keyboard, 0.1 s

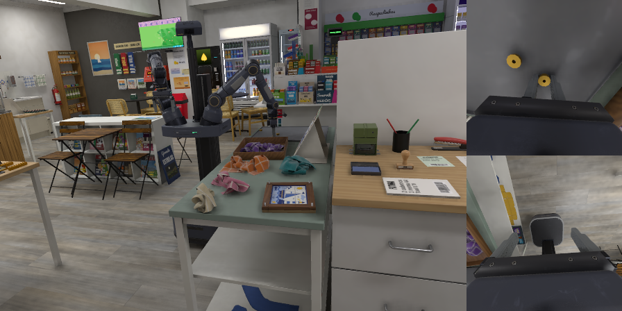R -445 270 1994, 0 100 0, -95 0 31, 110. L 255 558 2320, 0 100 0, -6 0 -100, 23. Base. Camera 576, -2 28 96, 100 8 0

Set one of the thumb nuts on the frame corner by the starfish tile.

L> r2 x6
